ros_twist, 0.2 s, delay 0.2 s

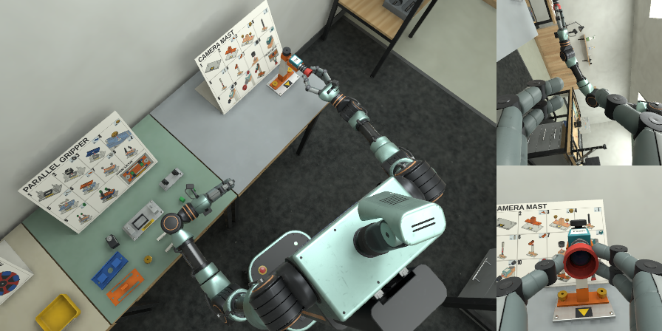R 644 -449 186, 99 13 4, 13 -99 0, 28, tips 0 -23 144, 12 22 147, -12 22 146. L 442 106 255, 0 -100 0, -26 0 97, 35, tips 0 27 145, 12 -25 146, -12 -25 147. Base. Camera 146 295 1434, 25 -23 -94, -60 -80 3

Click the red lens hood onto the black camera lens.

right_twist: {linear: {x: 0.024, y: 0.002, z: 0.004}, angular: {x: 0.00, y: 0.00, z: 0.00}}
right_gripper: {position: 0.013}
right_thumb: {thumb_x: 0.000, thumb_y: 0.000, thumb_z: 0.000}
right_index: {index_x: 0.000, index_y: 0.000, index_z: 0.000}
right_middle: {middle_x: 0.000, middle_y: 0.000, middle_z: 0.000}
left_twist: {linear: {x: -0.005, y: 0.000, z: 0.002}, angular: {x: 0.00, y: 0.00, z: 0.00}}
left_gripper: {position: 0.035}
left_thumb: {thumb_x: 0.000, thumb_y: 0.000, thumb_z: 0.000}
left_index: {index_x: 0.000, index_y: 0.000, index_z: 0.000}
left_middle: {middle_x: 0.000, middle_y: 0.000, middle_z: 0.000}
cmd_vel: {linear: {x: 0.000, y: 0.000}, angular: {z: 0.00}}
